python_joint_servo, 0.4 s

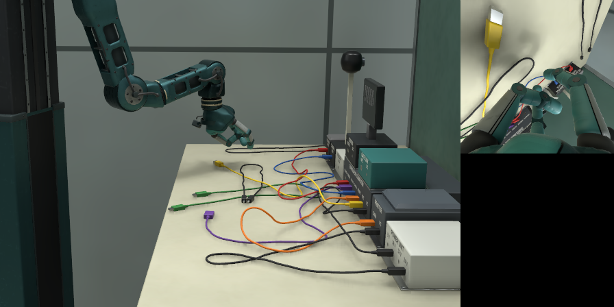R joints -55 11 95 1 -103 13, 360 368 63, 49 47 -74, 55 49 68, 32, tips 0 29 106, 18 11 153, -19 11 153. Torso joints 790. Base. Camera 907 -1414 480, -30 92 -23, 95 31 1
arm.servo_j([-0.957, 0.187, 1.651, 0.013, -1.791, 0.219])
arm.gripper.move(0.032)
arm.move_thumb(0.000, 0.029, 0.106)
arm.move_index(0.018, 0.011, 0.153)
arm.move_middle(-0.019, 0.011, 0.153)
torso.move(0.790)
base.move(0.000, 0.000, 0.000)

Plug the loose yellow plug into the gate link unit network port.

arm.servo_j([-0.875, 0.157, 1.678, 0.021, -1.811, -0.254])
arm.move_index(0.018, 0.010, 0.153)
